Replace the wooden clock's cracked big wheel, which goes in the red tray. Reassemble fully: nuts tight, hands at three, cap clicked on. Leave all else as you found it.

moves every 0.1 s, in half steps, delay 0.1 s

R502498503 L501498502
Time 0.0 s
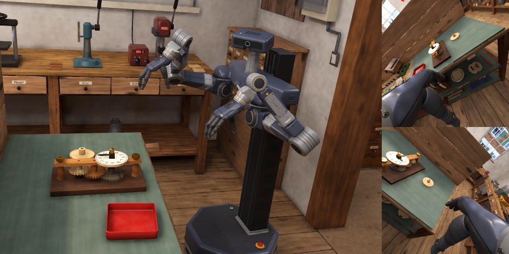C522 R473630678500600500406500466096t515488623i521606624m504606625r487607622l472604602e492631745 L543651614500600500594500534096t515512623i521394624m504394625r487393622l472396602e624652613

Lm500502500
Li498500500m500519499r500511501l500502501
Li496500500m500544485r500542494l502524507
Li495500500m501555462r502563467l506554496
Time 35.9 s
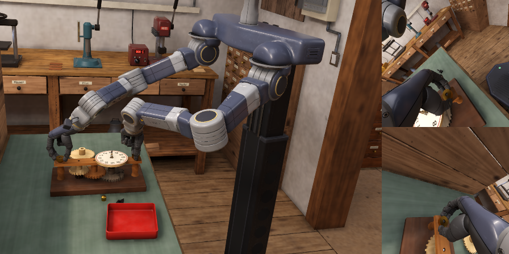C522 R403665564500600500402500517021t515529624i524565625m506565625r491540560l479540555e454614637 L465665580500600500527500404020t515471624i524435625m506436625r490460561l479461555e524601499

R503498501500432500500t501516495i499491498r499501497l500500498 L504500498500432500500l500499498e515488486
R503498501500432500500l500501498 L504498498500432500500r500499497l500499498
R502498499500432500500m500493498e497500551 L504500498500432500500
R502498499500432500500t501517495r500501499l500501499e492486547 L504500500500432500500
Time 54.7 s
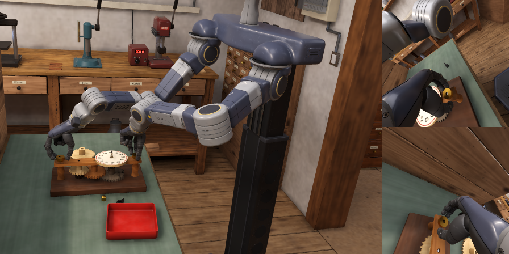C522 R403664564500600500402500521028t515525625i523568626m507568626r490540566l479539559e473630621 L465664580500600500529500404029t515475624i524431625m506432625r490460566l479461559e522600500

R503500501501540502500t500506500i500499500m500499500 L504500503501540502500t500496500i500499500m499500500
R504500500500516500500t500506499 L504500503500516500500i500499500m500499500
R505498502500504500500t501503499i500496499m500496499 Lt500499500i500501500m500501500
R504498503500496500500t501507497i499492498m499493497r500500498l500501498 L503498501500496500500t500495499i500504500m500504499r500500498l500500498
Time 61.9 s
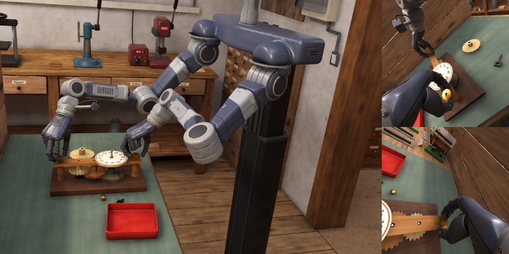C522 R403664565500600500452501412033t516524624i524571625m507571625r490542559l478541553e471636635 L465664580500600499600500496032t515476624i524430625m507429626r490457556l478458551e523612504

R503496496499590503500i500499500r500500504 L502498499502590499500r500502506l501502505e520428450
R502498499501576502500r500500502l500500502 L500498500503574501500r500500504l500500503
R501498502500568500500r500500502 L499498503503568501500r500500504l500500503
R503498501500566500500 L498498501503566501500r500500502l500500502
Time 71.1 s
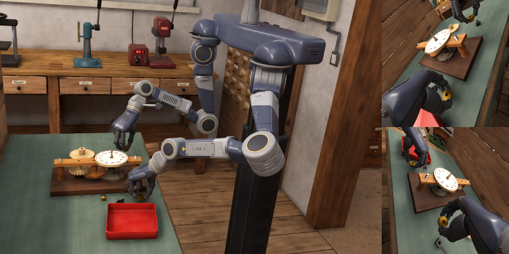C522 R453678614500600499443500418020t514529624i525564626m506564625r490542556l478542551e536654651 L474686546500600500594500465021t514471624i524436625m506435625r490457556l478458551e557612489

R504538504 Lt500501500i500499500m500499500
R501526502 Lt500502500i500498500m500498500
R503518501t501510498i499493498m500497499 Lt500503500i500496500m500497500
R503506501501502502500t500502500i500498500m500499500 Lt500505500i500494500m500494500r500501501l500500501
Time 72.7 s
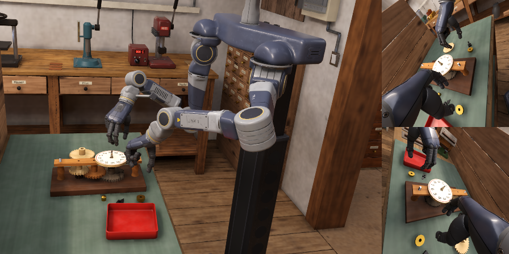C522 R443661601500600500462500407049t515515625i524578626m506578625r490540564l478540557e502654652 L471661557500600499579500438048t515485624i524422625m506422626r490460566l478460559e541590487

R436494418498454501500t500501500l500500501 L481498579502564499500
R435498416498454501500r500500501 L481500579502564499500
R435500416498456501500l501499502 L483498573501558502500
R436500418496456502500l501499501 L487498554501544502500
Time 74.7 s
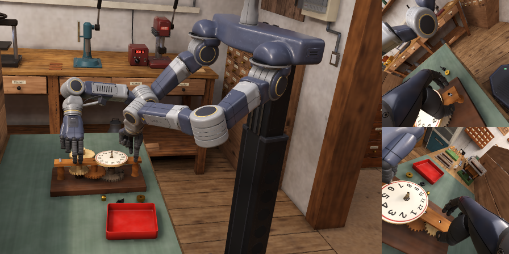C522 R416666568500600500524500403043t515518625i524575626m506576625r490540566l479539559e467632637 L464666580500600500525500403043t515482624i524424625m506425626r490460566l479461560e521601500

R503508501t500505500i500493500m500495500 L503510501t500496500i500505500m500506500
Rt500505500i500492500m500495500 L503502501t500496500i500505500m500506500
Rt500505500i500498499m500495500 Lt500496500i500505500m500501499
Rt500504499i499495498m500498499 Lt500499500i499500500m500502499
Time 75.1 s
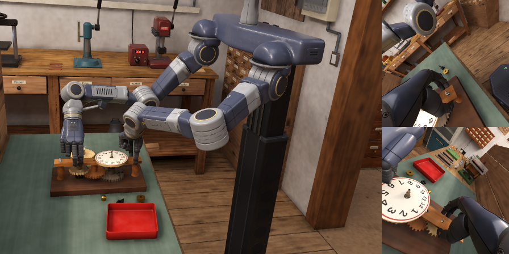C522 R417668568500600500524500403033t515522625i524570627m506571626r490540566l479539559e467632637 L464668580500600500525500403034t515479625i524430625m506430626r490460566l479461560e521602501

Rt500510497i499492498m500496498r500500498l500500499 Lt501494499i499502500m500505499r500500499l500500499
Rt501515496i499489498m500494497r500500497l500500497 Lt501489498i499505499m500508498r500500497l500500498
Rt501515496m500493498l501500497 Lt501485496i500507498m500509497l501500497
Rr500500497 Lt501486497r500500497
Rr500500497l501501498 Lt501485496i499508498m499510497r500500497l501499497
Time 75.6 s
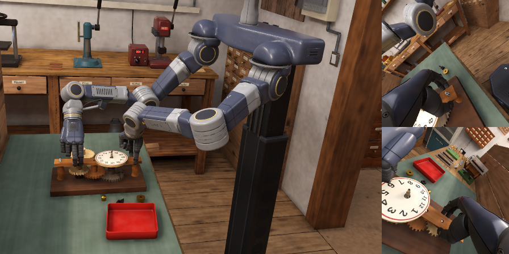C522 R416668568500600500524500403031t516524624i524570626m506570625r490540563l479539557e467632637 L464668580500600500525500403031t515477624i524431625m507431626r490460563l479461557e521602501

R503496501l500500498 L503496501t501485497r500500497
R503486501r500500497l500500498 L503486501i499507499r500500497l500500498
R503470501l500500498 L502470499r500500497l500500498
R503448501r500501497l500501498 L502450499e494472496
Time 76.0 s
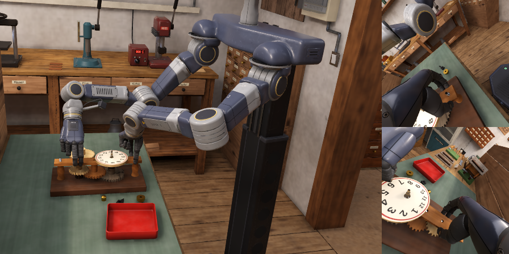C522 R417666568500600500524500403031t516524624i524570626m506570625r491540560l479539554e467631637 L464666580500600500525500403031t515477624i524431625m506431626r491460560l479461554e522600500

R502434504 L501436502e493460495
R502436504 L501438502r499499498l500499498
R502452517r499501499l500501499 L501452515
R494474559 L493474557500502500500
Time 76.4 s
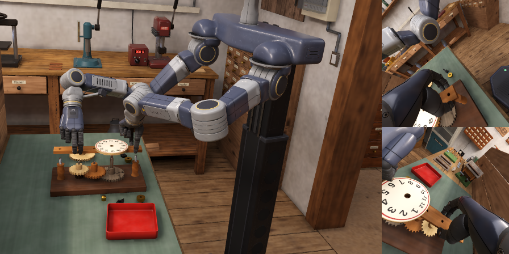C522 R416654568500600500524500403031t516523624i524569626m506570625r491541558l479540553e464628637 L464654580500600500525500403031t515477624i524431625m506431626r490460557l479460552e520593499

R486492597500502500500 L486492592m500509497r500498499l500499499e437490556
R485502604r500501499l500501499 L484500602497502499500e436490564
R486504597499502498500e502508548 L487502594498502501500e446496563
R489506589 L489506586501502502500e454504564
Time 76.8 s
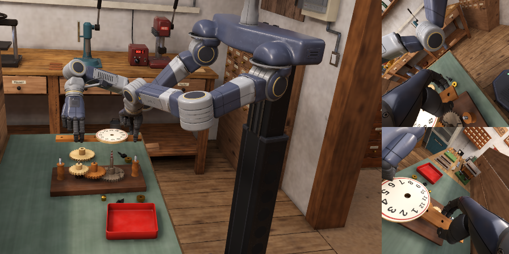C522 R413652587500600500523500403031t516523624i524569626m506570625r490542557l478542551e465632647 L461652599500600499523499403031t515477624i524431625m507431626r490458556l478459551e507591512

R491510585502502499500 L491512581e457506566
R492516582 L492518578500502500500e463512568
R490522583503502501500 L490522579e469514567
R488528582 L489528580501502502500e472518573
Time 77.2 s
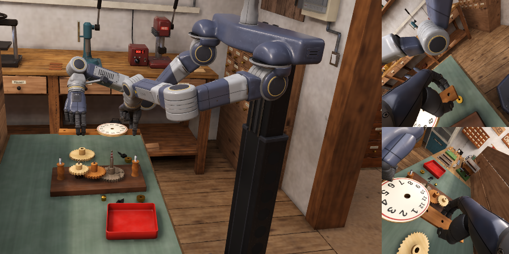C522 R410655606500600500521500402031t516523624i524569626m506570625r490542556l478542551e467634656 L458656616500600499521499402031t515477624i524431625m507431626r490458556l478459551e499593527

R489532581500502500500 L489532577501502502500e478520572
R491534581 L490534574e480522577
R492534578 L490534574500502500500e488522578
R492534578503502501500 L490532574e492524582
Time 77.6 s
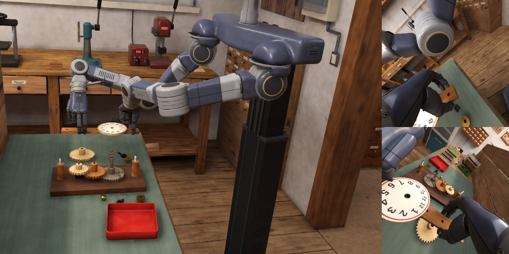C522 R407663624500600499520499402031t516523624i524569626m506570625r490542556l478542551e469635663 L455663634500600500520499402031t515477624i524431625m507431626r490458556l478459551e495597544

R489536577 L489534572501502502500e496522585
R492542573500502500500 L492542569
R494548564 L492550560501502502500
R496556545 L495558543
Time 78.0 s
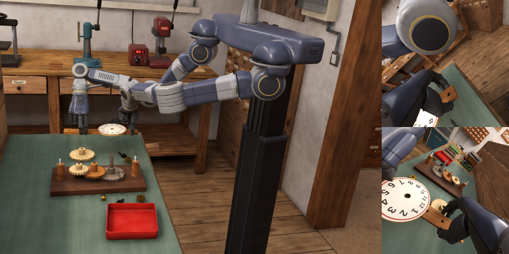C522 R405672641500600499518499402031t515523624i524569626m506570625r490542556l478542551e470634668 L453672650501600500518500402031t515477625i524431625m507431626r490458556l478459551e495603562

R498556528503500501500 L498558523
R501544511 L502544508
R503526501 L503526501
R505510497 L502510499
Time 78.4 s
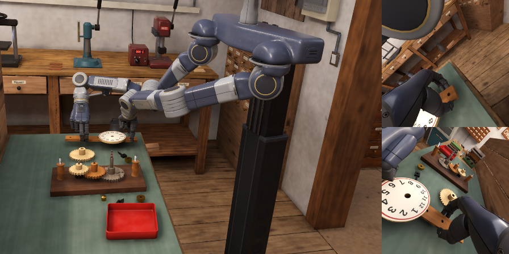C522 R404683646500600500518500402031t516523624i524569626m506570625r490542556l478542551e471634669 L452683655500600500518500402031t515477625i524431625m507431626r490458556l478459551e498609570

hold
hold
hold
R502502499 L503502496
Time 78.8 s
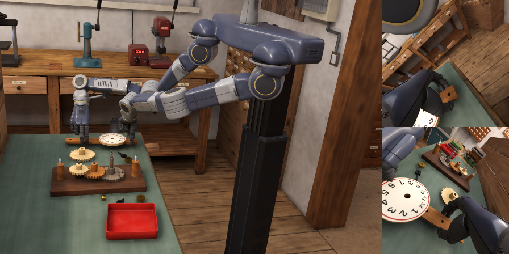C522 R404684646500600500518500402031t515523624i524569626m506570625r490542556l478542551e471635669 L452684655500600500518500402031t515477625i524431625m507431626r490458556l478459551e499610570

R502508499 L503508496
R504512498 L503512496
R504512498t501511498i499492498m500496499r500501500 L502512499t500488498i500505499m499507498r500499500
R504506500500502500500t500504499i500497499m500499499 Lt500496499i500502499m500502499
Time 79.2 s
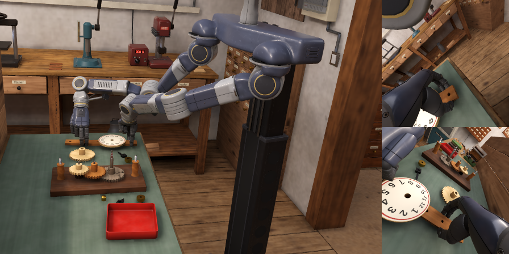C522 R404687646500600500518500402031t516523624i524569626m506570625r490542556l478542551e471635668 L452687655500600500518500402032t515477625i524431625m507431626r490458556l478459551e499611571

Rt500499500i500501500m500501500r500499500 L504500498500502500500t500501500i500499500m500499500r500501500
Rt500498500i500502500m500502500r500499500 L504498498t500502500i500498500m500498500r500501500
R504494498t500497500i500504500m500503500 L504496498t500503500i500497500m500497500
R504482498t500496500i500504500m500504500 L504482500t500504500i500496500m500496500
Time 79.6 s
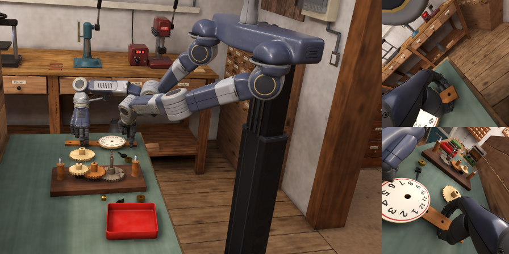C522 R404687646500600500517500401036t515521624i524572626m506572625r490542556l478542551e471635668 L452687655500600500517500401036t515480625i524429625m507429626r490458556l478459551e500611572

R504468498t500501500i500498499m500500501r500499510l501497509 L504466500t500498500i499500500m500501500r500502510l501502509
R502446499t500507499i499494499m500497499r500499509l501497508 L504450498t500491499i499504500m500505499r500501509l501502508e485470483
R499428498498506501500t500504500i500497500m500497500r500499508l500498507 L500442487500498500500t500495500i500503500m500504500r500501508l500501507e481464471
R495420498498532501500t500504500i500498500m500498500r500500502l500500502 L481448440500486500500t500495499i500502500m500503499r500500502l500500502e481468431
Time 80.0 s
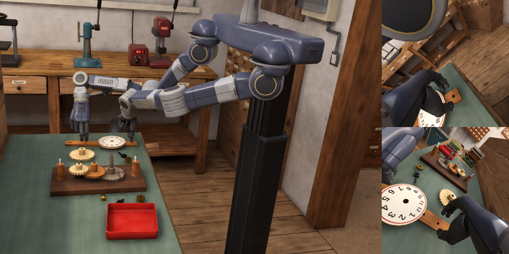C522 R403676646500600500515500401031t515524624i524569625m506571625r490540565l479539559e471634669 L451678654500600500517500402030t515475624i523430625m507431625r490460565l479461559e497606567

R491424500500554500500t501508499i500497499m500496499r500500498l500500499 L461458392500474500500t500501500m500499500e486474397
R492440497500548500500t500499500i500501500m500499500r499500500l501500500 L456464381500474500500m500499500e495480402
R496460496500530500500m500501500r500500501 L463466395500478500500e501478421
R500482500500514500500l500500501 L468466409500478500500
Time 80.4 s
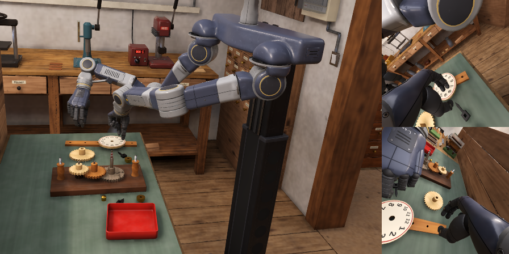C522 R401664646500600500483500401030t515525624i524569625m506569625r490540566l479539559e474637669 L442670631500600500535500406030t515476624i523431625m507430625r490460566l479461559e495600546

L467466412500478500500
L466466410500480500500
R504498498 L467468407499480498500e512480447
L466472405500480500500e513480451
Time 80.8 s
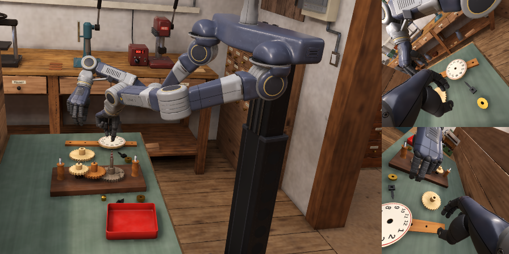C522 R401663646500600500481500402033t515523624i524570625m506571625r490540566l479539560e474637669 L434663611500600500549500413031t515476624i523431625m507430625r490460566l479461559e497596532

L466480405500478500500
L466486405500478500500
L466490405500478500500
L466494405498478501500e514498470
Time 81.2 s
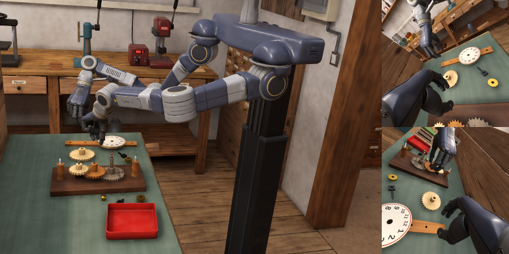C522 R401663646500600500482500402033t515523624i524570625m506571625r490540566l479539560e474637669 L426659591500600500563500422031t515476624i523431625m507430625r490460566l479461559e502594522

L466500405498478501500e512498476
L465504408500478500500e510504484
L469510417500480500500e508508489
L482520446500488500500
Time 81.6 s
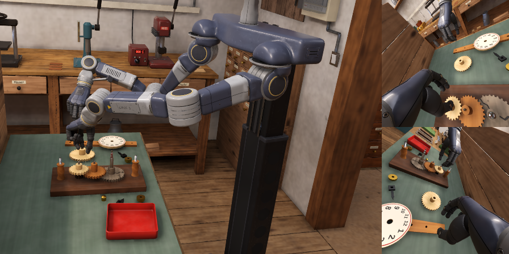C522 R401663646500600500482500402033t515523624i524570625m506571625r490540566l479539560e474637669 L418660571500600500575500434031t515476624i523431625m507430625r490460566l479461559e504594517

L495526476
L502518495
hold
hold
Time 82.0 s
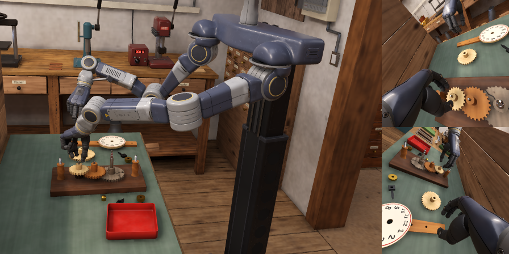C522 R401663646500600500482500402033t515523624i524570625m506571625r490540566l479539560e474638669 L417665568500600500576500435031t515476624i523431625m507430625r490460566l479461559e505597518

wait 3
R504498498 L504498498
L504496498
R504498498
hold
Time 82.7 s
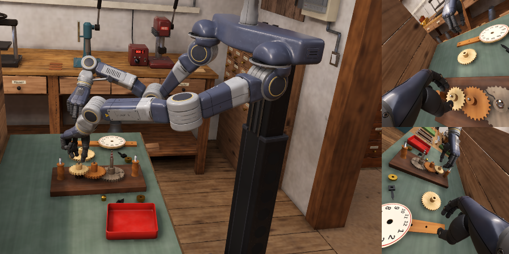C522 R401663646500600500482500402033t515523624i524570625m506571625r490540566l479539560e474638669 L417664568500600500576500435031t515476624i523431625m507430625r490460566l479461559e505597518

hold
L504508498
L504518500
L504526500
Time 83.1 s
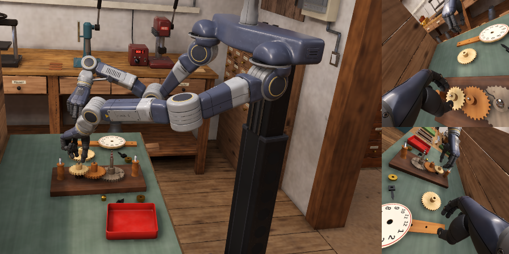C522 R401663646500600500482500402033t515523624i524570625m506571625r490540566l479539560e474638669 L417666568500600500576500435031t515476624i523431625m507430625r490460566l479461559e505598518

L504528498t500496500i500504500m500504500
L504526498i500505500m500505500
L504520498t500496500i500505500m500505500
L504510500t500496500i500505500m500505500
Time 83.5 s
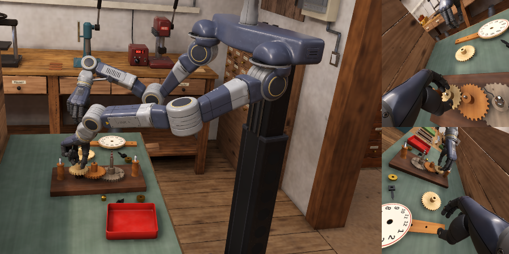C522 R401663646500600500482500402033t515523624i524570625m506571625r490540566l479539560e474638669 L417672568500600500576500435022t515472624i523435625m507435625r490460566l479461559e505602520

L504502500i500505500m500505500
Lt500496500i500505500m500505500
Lt500501500i500501500m500506500
Lt500498499i500502499m500502499
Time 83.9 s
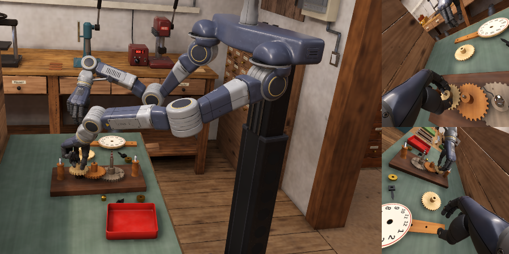C522 R401663646500600500482500402033t515523624i524570625m506571625r490540566l479539560e474638669 L417672568500600500576500435017t515471625i524439626m507440626r490460566l479461559e505602520

Lt500492498i499505498m499503498r500500499l500500499
Lt501489497i499506498m499504497r500500497l500500497
Ll501500497
Lr500500497
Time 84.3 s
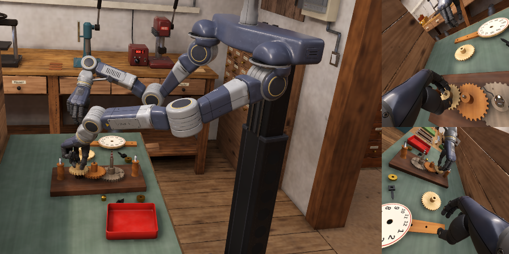C522 R401663646500600500482500402033t515523624i524570625m506571625r490540566l479539560e474638669 L417673568500600500576500435014t515469624i524439625m506440625r490460563l479461557e505602520

R504498496t500501500i500499500 Lr500500497l501499498
R509498482500502500500t500506499i499497499m500498499r500500499l500500499 Li499506498l500500498
R517498462500504500500t500501500i500499500m500500501r499500500l501500500 L504496498t501490497r500500497l500500498
R528498435500506500500t500505500i500498500m500498500r500500499l500500499 L504482498i499507498m500504498r500500497l500500498
